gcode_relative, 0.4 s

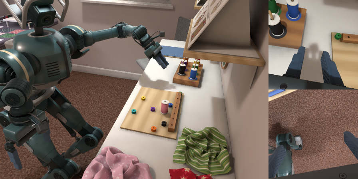R 336 -423 59, 0 0 -100, 0 -100 0, 110. L 562 266 111, 71 -2 -71, -3 -100 0, 31. Base. Camera 793 -769 571, -31 81 -50, 93 37 3

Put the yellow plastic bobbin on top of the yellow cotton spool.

T2 G91 G1 X-35.1 Y-83.9 Z-16.9 A-0.2 B0.1 C-3.7 S31.2
